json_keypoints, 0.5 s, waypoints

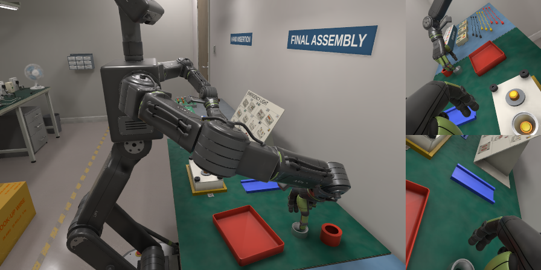R 475 -366 62, -1 0 -100, 20 98 0, 61, tips 15 9 125, 23 84 126, 7 84 125, -10 40 66, -21 39 59. L 319 61 152, -3 -18 -98, -19 97 -17, 57, tips 15 -11 125, 24 -83 125, 6 -83 125, -10 -40 65, -22 -40 58. Base. Camera 93 -901 564, 17 92 -37, 98 -18 -1
{"right": {"points": [476.5, -365.7, 182.3, 467.3, -405.1, 62.4, 483.5, -326.2, 62.2], "thumb": [15.1, 8.8, 124.7], "index": [23.4, 84.4, 125.5], "middle": [6.7, 84.3, 125.3], "ring": [-10.1, 40.4, 65.7], "little": [-21.0, 38.9, 59.4]}, "left": {"points": [322.8, 82.3, 269.8, 311.6, 97.7, 145.3, 325.8, 23.5, 158.5], "thumb": [15.3, -10.9, 124.5], "index": [23.8, -82.8, 125.4], "middle": [5.9, -82.5, 125.2], "ring": [-9.8, -40.1, 65.4], "little": [-21.8, -39.8, 58.2]}, "base": [0.0, 0.0, 0.000]}

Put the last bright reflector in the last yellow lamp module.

{"right": {"points": [487.4, -368.9, 170.6, 478.8, -408.9, 50.9, 495.0, -330.1, 50.4], "thumb": [15.2, 9.4, 124.6], "index": [23.4, 84.6, 125.5], "middle": [6.6, 84.4, 125.3], "ring": [-10.2, 41.2, 65.6], "little": [-20.6, 39.0, 59.4]}, "left": {"points": [388.5, 125.7, 300.5, 374.1, 121.5, 175.3, 384.9, 49.0, 200.5], "thumb": [15.3, -11.3, 124.5], "index": [23.7, -83.3, 125.4], "middle": [5.9, -82.7, 125.2], "ring": [-9.8, -40.1, 65.3], "little": [-20.9, -38.8, 59.6]}, "base": [-0.6, 0.0, 0.000]}
